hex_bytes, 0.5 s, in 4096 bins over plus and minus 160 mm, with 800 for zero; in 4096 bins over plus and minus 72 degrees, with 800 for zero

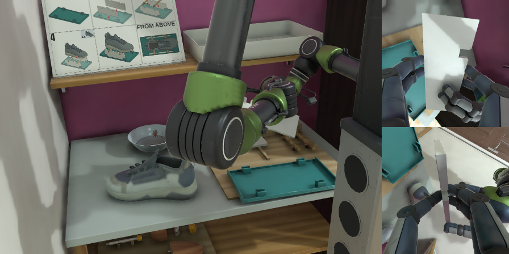R 216 480 1084, -55 43 -72, 25 -74 -62, 2, tips 0 -12 145, 12 7 147, -12 8 146. L 166 464 1077, -19 71 68, 30 -62 73, 66, tips 0 41 145, 12 -42 147, -12 -42 147. Base. Camera 1458, -2 42 91, 100 5 0

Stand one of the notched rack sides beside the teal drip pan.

800800800800800800FFF80080080080080080080080080080080080080080080055E80089D8028007977F88007897F8800800800
